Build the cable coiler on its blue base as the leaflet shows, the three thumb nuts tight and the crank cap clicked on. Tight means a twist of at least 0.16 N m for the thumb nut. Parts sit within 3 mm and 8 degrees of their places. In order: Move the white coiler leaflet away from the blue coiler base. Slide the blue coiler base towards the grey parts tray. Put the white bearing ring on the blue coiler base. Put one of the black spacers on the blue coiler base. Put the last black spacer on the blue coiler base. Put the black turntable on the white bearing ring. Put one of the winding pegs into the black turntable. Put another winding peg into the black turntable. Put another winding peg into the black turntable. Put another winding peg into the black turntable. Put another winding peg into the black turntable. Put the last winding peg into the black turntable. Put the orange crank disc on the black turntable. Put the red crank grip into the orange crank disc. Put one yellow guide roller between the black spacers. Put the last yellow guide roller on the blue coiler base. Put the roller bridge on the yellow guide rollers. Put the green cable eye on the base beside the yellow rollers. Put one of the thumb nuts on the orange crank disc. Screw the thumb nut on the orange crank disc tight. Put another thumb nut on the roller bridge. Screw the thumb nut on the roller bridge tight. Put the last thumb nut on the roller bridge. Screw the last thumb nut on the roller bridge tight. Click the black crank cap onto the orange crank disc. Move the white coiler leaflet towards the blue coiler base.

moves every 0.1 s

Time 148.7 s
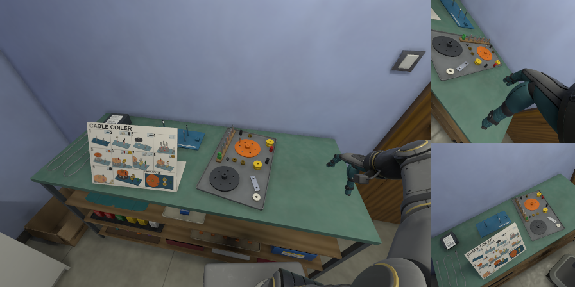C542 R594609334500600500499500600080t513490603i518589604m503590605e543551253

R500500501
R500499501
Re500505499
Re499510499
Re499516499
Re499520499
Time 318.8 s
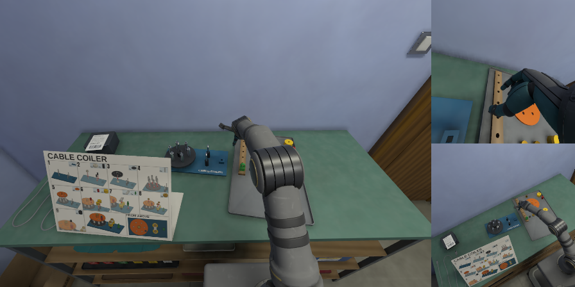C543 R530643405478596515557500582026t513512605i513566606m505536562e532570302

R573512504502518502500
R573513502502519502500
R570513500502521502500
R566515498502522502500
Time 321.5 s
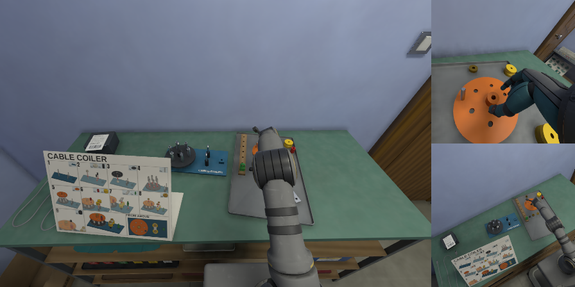C543 R569660411485594531590500544026t513512605i513566606m505536562e535584314

R500519506
R500514503
R500508501
hold
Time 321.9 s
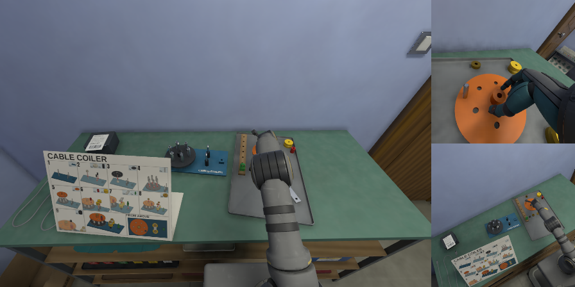C543 R569666413485594531590500544026t513512605i513566606m505536562e535588316

hold
hold
Rt500503500i500497500
Rt500505500i500494500
Rt500506500
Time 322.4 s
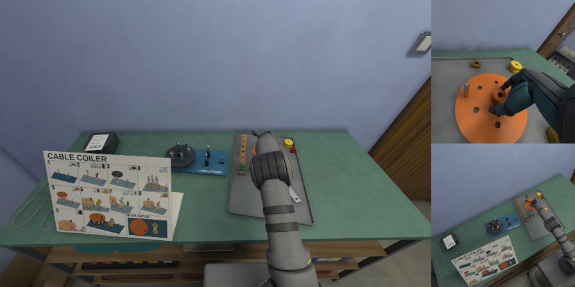C543 R569666413485594531590500544023t513514605i513563606m505536562e535588317

Rt500505500i500494500
Rt500505500i500494500
Rt500505500i500494500
Rt500506500i500498500
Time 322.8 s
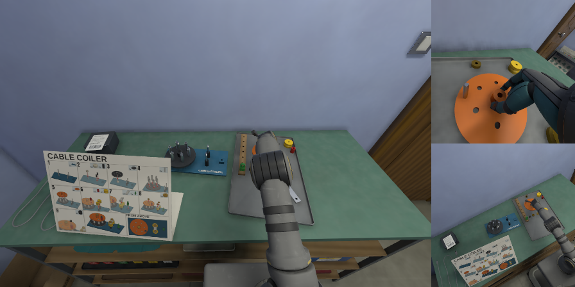C543 R569666413485594531590500544014t513520605i513557606m505536562e535588317

Rt500502499i500497499
Rt500506498i501493498m500500499
Rt500510497i501488497m500500497
Rt501513497i502486496
Rm500500497
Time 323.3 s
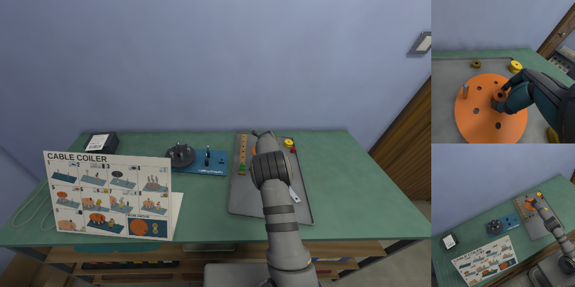C543 R569666413485594531590500544012t513521604i513555605m505537560e535589317

Rt501513497m500500497
R501499500500498500500
R501499500500496500500m500500497
R501499500500492500500
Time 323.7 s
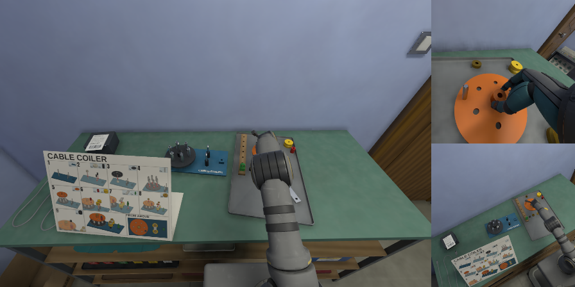C543 R569666413485594531589500545012t513521605i513555605m505537557e535588317

R501499500500488500500
R502500500500483500500m500500498
R502500500500479500500
R502500500500477500500
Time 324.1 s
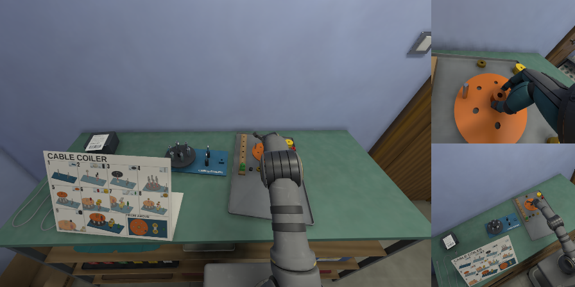C543 R569667413480594528581500559012t514521605i513555605m506537555e541586316

R501499501500476500500m500501498
R501499501500476500500
R501499501500476501500
R501499501500476501500
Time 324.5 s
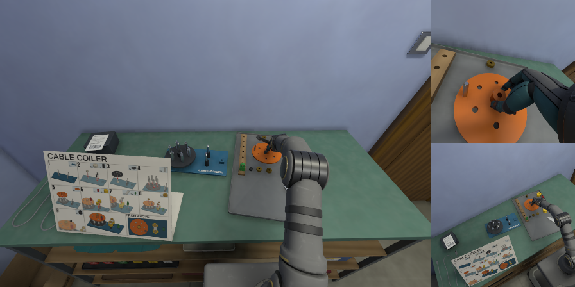C543 R569667413474594521564500577012t514521605i513555605m506538553e554585314

R501499502500475501500
R501499502500475500500
R501499502501475501500
R502499501501476501500
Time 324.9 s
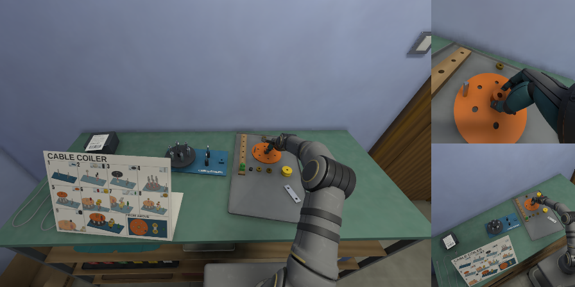C543 R569667413470594514544501590012t514521605i513555605m506538553e568590311

R502499501501476501500
R502498501500476501500
R501498502500476500500
R501499502500476500500
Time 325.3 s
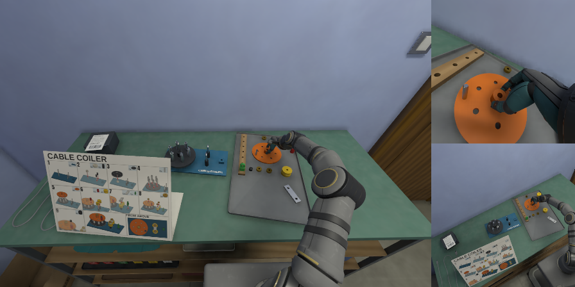C543 R569666413467594506520501598012t513521605i513555605m506538553e576599310

R501499501500476500500
R501499501500478501500
R501499500500480501500
R500500500501485501500
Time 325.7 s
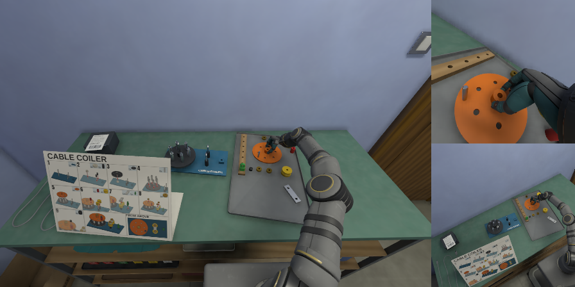C543 R569666414466594497492501600012t513521605i513555605m506538553e575609313

R500500499500490500500
R500500499500494500500
hold
hold
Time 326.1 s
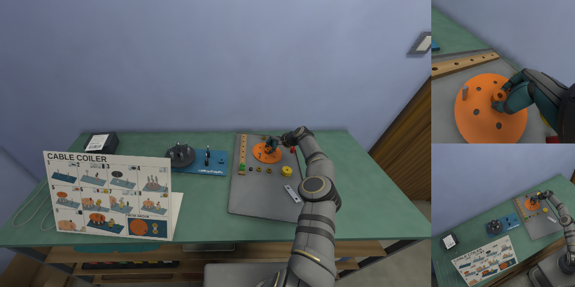C543 R569666413466594494483500599012t513521605i513555605m506538553e573614315

hold
hold
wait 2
Rt501510498i501491498
Rt500503499i500497499
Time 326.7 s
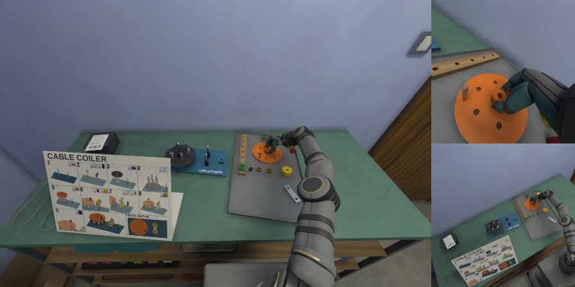C543 R569666413466594494483501599013t513521605i513555606m506538553e572614316

Rt500499500i500501500
R500499500t500498500i500501500
Rt500498500i500502500
Rt500498500i500502500
Rt500495500i500506500m500500501
Rt500493500i500508500m500499505
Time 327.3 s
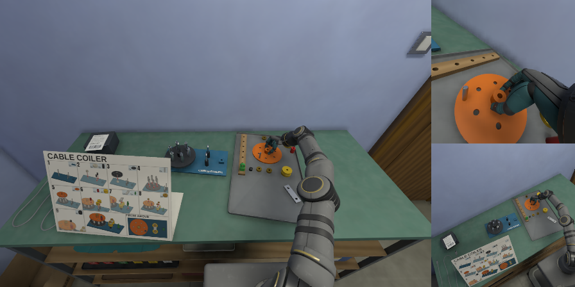C543 R569666413466594494483500599018t512517605i513559606m505538553e572614316

Rt501495500i500507500m500498506
Rm500499506
Rm500500505
hold
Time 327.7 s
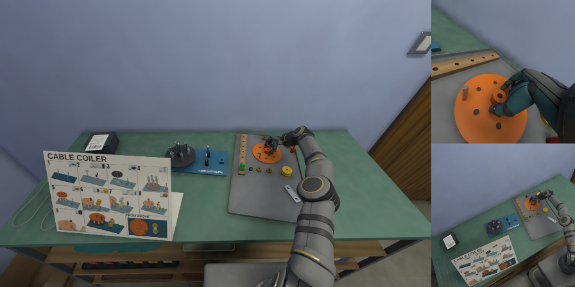C543 R569666413466594494483501599025t513513605i513566606m505536560e572614316

hold
R500499500m500500501
R500498500
R500493500
R500488500500501500500
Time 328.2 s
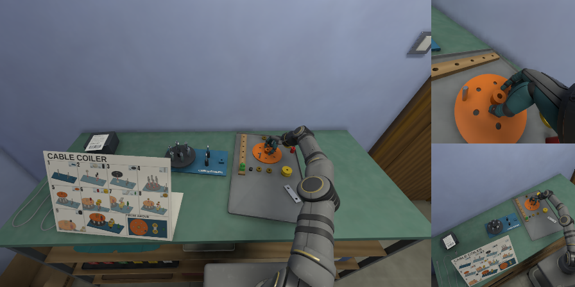C543 R569666413466594494483501599026t513512605i513566606m505536562e572614316

R500482500500504500500
R500478501500509500500
R500477504500514500500
R500478507500519500500
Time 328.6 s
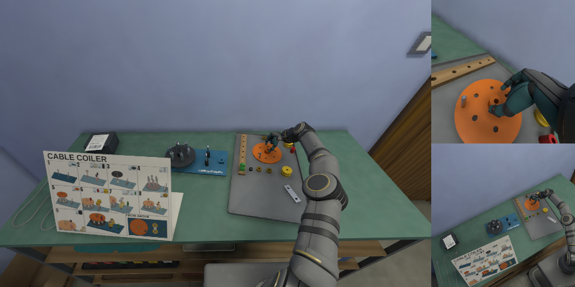C543 R569660414466594496490501600026t513512605i513566606m505536562e574607314

R499481510500522500500
R499484513500524500500
R498487515500525500500
R498489516501525500500e484483503
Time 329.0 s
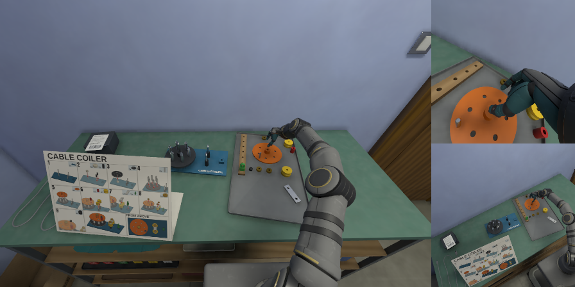C543 R569655418466594504515501599026t513512605i513566606m505536562e572600313

R498491516501525499500e481486505
R498493514501525499500
R498494513500525500500
R498495511500525500500
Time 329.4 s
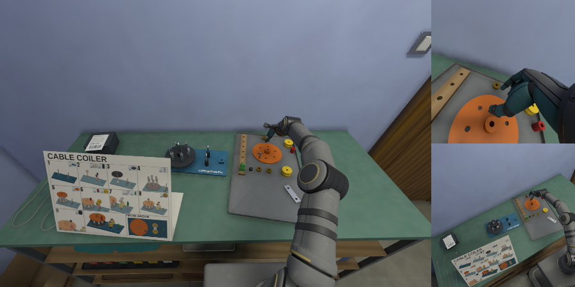C542 R567647432468594513538501592026t513512605i513566606m505536562e567590324

R498497507500525500500
R498498504501525499500
R498499500501525499500
R498500497501525499500
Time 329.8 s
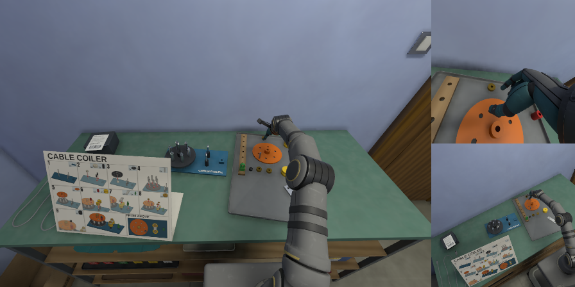C542 R566647434473594520561500579026t513512605i513566606m505536562e559587325

R498501493500525500500
R498501489500525500500
R498502485500525500500
R498502483500525500500
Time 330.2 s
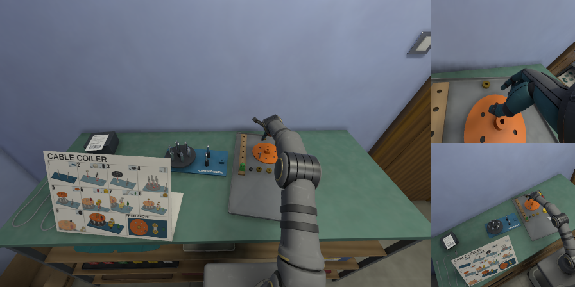C542 R566648431479594527580501560026t513512605i513566606m505536562e550583325

R499502481500525499500
R499503479500526499500
R499503478500526499500
R499504477500525500500
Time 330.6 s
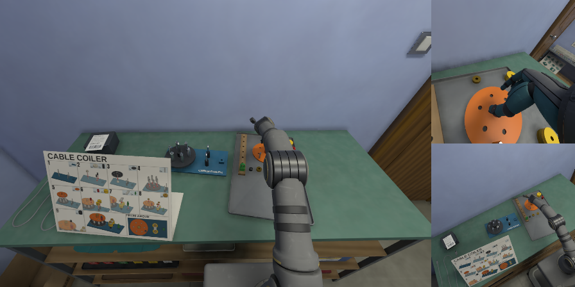C542 R566648425488594532593500536026t513512605i513566606m505536562e542580324

R499504479500525500500
R499505481500524500500
R499505485500523500500
R499505489500520499500
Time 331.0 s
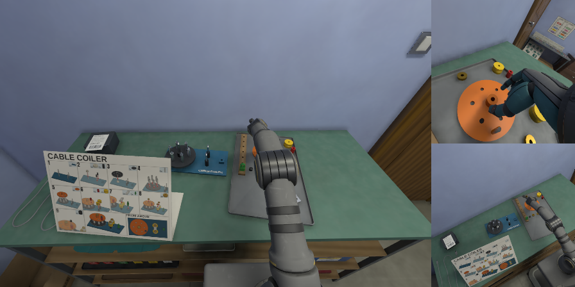C542 R566650420495594534599500514026t513512605i513566606m505536562e537581324

R500504493499516499500
R499503496499511500500
hold
R500500499500503500500
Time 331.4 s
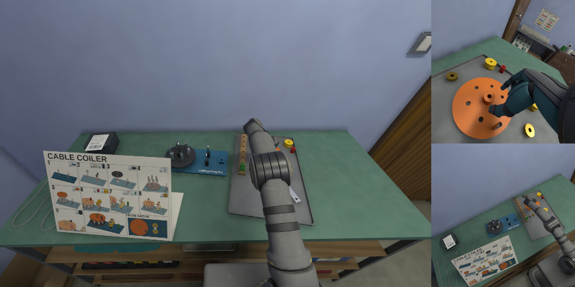C542 R566651417501594534600500497026t513512605i513566606m505536562e535584325

R501500500
hold
hold
hold
R501502501
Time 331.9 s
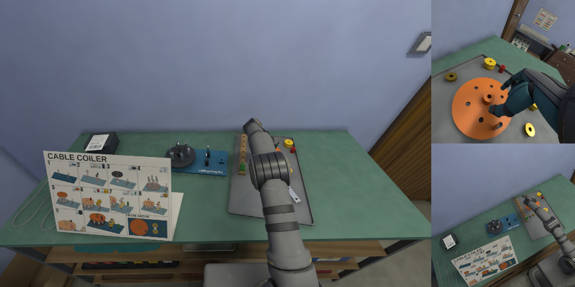C542 R566651417502594534600500495026t513512605i513566606m505536562e535584325

R503505503
R505510507
R507515510
R507520511
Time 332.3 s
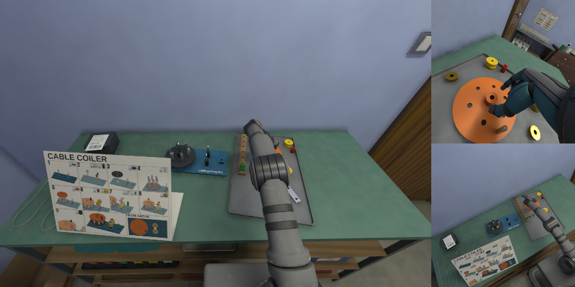C542 R567654420502594534600500495026t513512605i513566606m505536562e536587327

R506522509
R504519506
R502515503
hold
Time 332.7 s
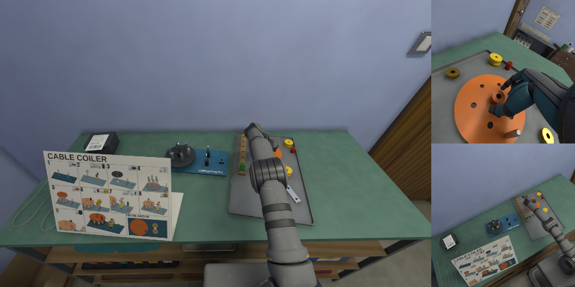C542 R568660421502594534600500495026t513512605i513566606m505536562e537593329

hold
hold
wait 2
Rt500505500i500495500
hold
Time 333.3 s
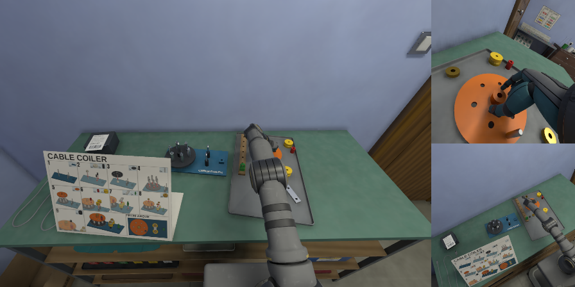C542 R568661421502594534600500495026t513512605i513566606m505536562e537594330

Rt500505500i500495500
Rt500505500i500494500
Rt500504500i500494500
Rt500505500i500494500
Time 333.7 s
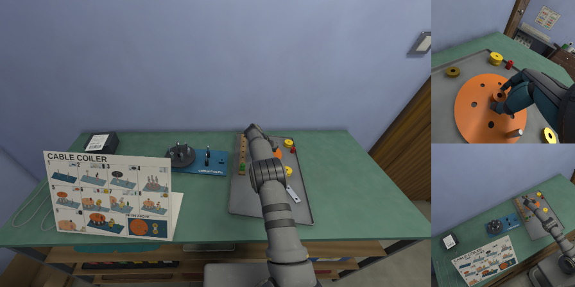C542 R568661421502594534600500495015t513519605i513558606m506536562e537594330

Rt500505500i500494500
Rt500501499i500497499
Rt500505499i501493498
Rt500510497i501489496m500500498
Rt501513496i502488496m500500497
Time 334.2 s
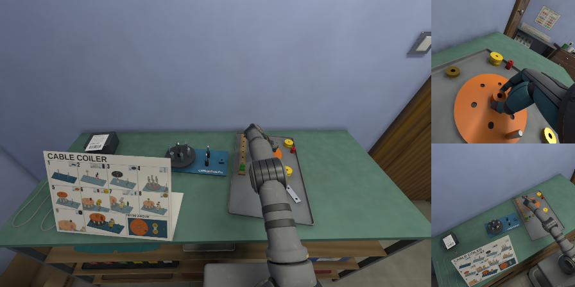C542 R568661421502594534600500495012t513520604i513554605m506536561e537594329

Rt501513497
R501497500t501513497m500500497
R501491500i501488497m500500497
R500486501500498501500
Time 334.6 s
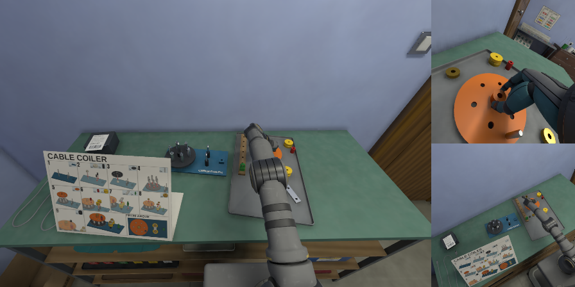C542 R568660422502594534600500496012t513521604i513555605m506536557e537594329

R498484501500493501500m500500497e504483494
R493483503500486500500e504478492
R486481506501481500500
R478479510501478500500m500501498
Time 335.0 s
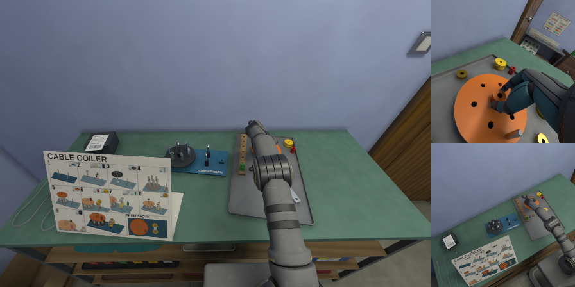C542 R566655423497594534600500510012t513521604i512555605m506536555e538588327

R469477513500476500500
R460476514500475500500
R452475515500475500500
R445475514500475500500
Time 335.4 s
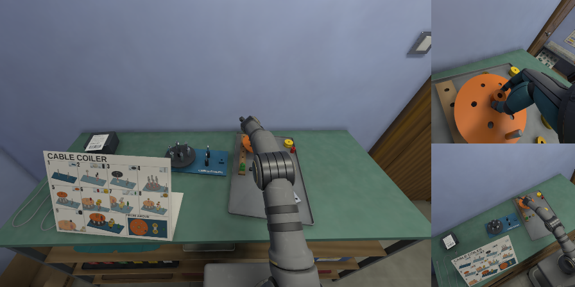C543 R554653418489594532594500533012t513521604i512555605m506537553e536588317

R439474513500476500500
R435474510500476500500
R432474508501476501500
R432475504501477501500
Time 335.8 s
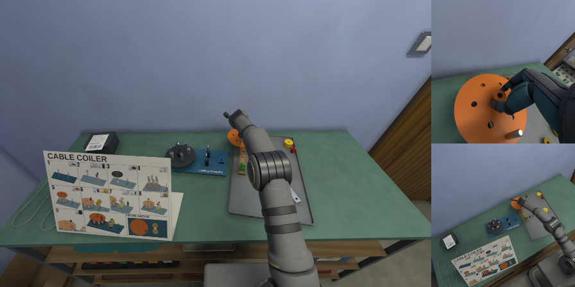C543 R533643418481594528582500557012t513521604i512555605m506537553e533584312

R431476501501477501500
R431477498500478500500
R431478495500478500500
R431479492500478500500
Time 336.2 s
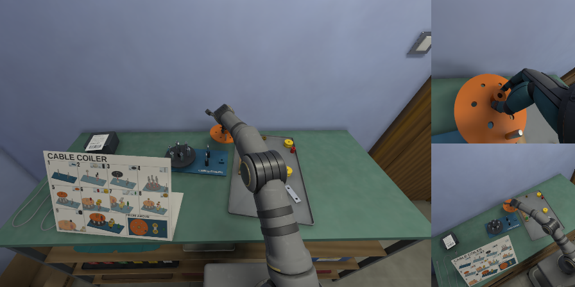C543 R514637418475594524569500573012t513521604i512555605m506537553e529582310

R431480489500478500500
R431482485500478501500
R431483482500477501500
R434486479500476501500
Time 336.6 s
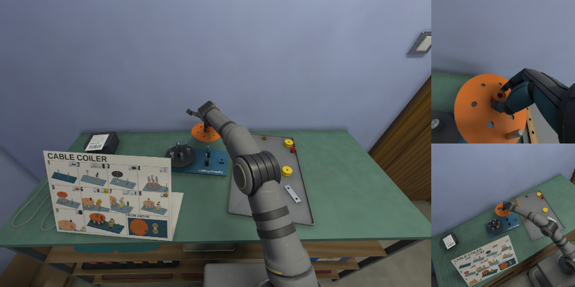C543 R489631413470594516547500589012t513521604i512555605m506537553e525581309

R436488477500475500500
R440491476500475500500
R444494475500475500500
R452497476500476501500
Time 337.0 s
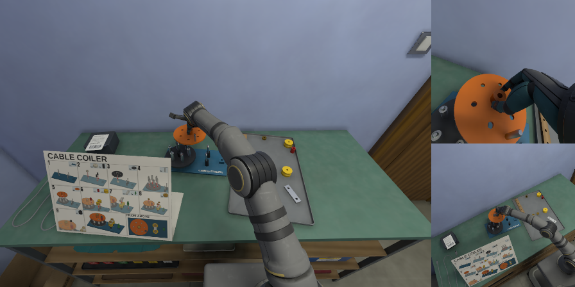C543 R472629406467594509525500597012t513521604i512555605m506537553e522581307

R460501478501475501500e505499501
R469504482501477501500e508501504
R478506487500478501500
R486506491500482500500
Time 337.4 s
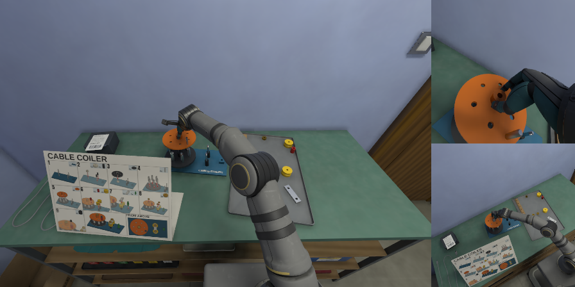C543 R460630399466594500497499600012t513521604i512555605m506537553e523581308

R493505495500487500500
R498503498500492500500
hold
R501500500500498501500
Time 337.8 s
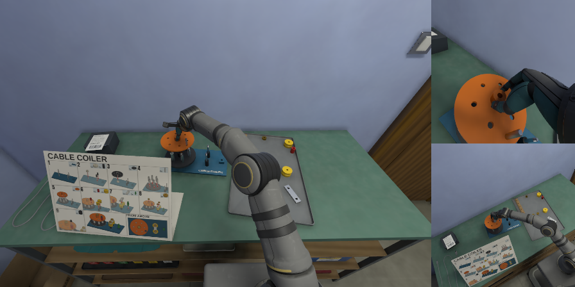C542 R458624399466594496487499599012t513521604i512555605m506537553e524576311

hold
hold
hold
hold
R501499499501498500500
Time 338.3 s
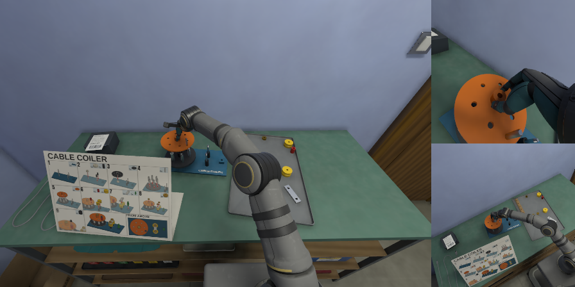C542 R458625400466594496487499599012t513521604i512555605m506537553e524576311

R501500499501496499500
R501501499
R501502499
R501503499
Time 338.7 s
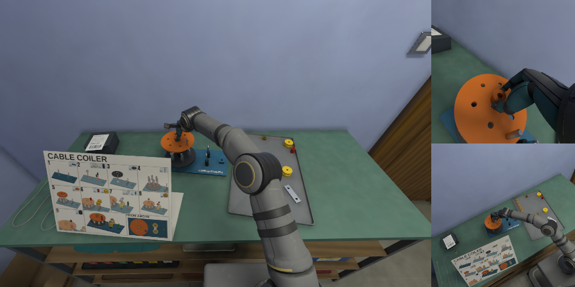C542 R458625399467594496484498599012t513521604i512555605m506537553e525576311

R501503499
R501502500
R501502500
R501502500
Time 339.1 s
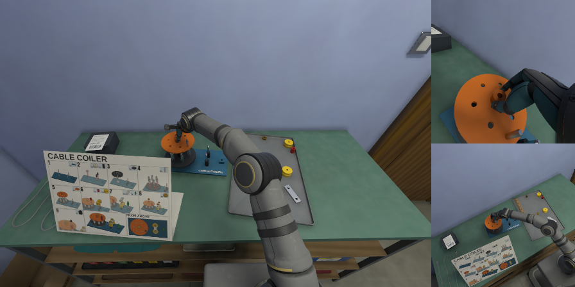C542 R458626399467594496483498599012t513521604i512555605m506537553e525576311

R501502500
R501502500
R501502500
R501502500
